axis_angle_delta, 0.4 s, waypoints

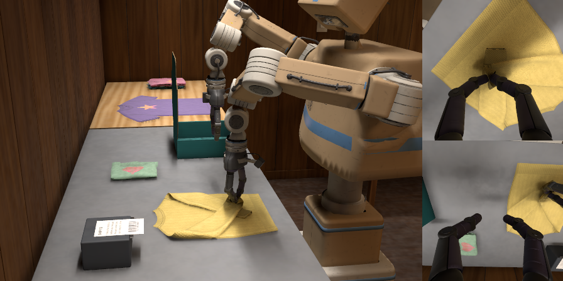R 360 -201 181, 0 0 -100, 0 100 0, 39, tips 0 -28 146, 0 27 146. L 330 -5 48, 0 0 -100, 63 78 0, 0, tips 0 3 144, 0 -14 144. Base. Camera 560 1200 628, -13 -94 -32, -99 13 0

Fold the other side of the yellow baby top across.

right position: 0.0 0.0 0.0; gripper: 3.9; thumb: 0.0 -0.1 0.0; index: 0.0 0.0 0.0
left position: -0.4 -0.6 -0.2; gripper: 4.2; thumb: 0.0 2.7 0.2; index: 0.0 -1.5 0.3
base: 0.0 0.0 0.0
